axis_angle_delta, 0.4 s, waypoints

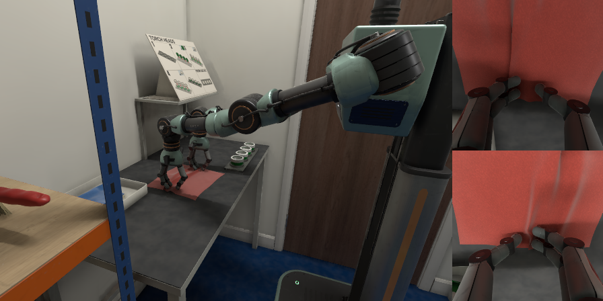R 637 -94 768, 1 0 -100, 100 1 1, 15, tips 0 -18 146, 12 16 147, -12 13 147. L 655 100 767, 1 1 -100, -100 -1 -1, 22, tips 0 20 145, 12 -19 147, -12 -19 147. Base. Camera 195 818 1216, 31 -89 -34, -94 -34 3

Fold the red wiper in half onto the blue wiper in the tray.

right position: 0.1 0.0 -0.2; rotation: 0.08 -0.56 -0.82 0.1; gripper: 0.6; thumb: 0.0 0.2 0.0; index: 0.0 -0.8 0.0; middle: 0.0 -0.8 0.0
left position: 0.0 0.0 -0.2; rotation: -0.39 0.87 -0.31 0.1; gripper: 2.3; thumb: 0.0 0.0 0.1; index: 0.0 -0.1 0.0; middle: 0.0 -0.2 0.1
base: 0.0 0.0 0.0
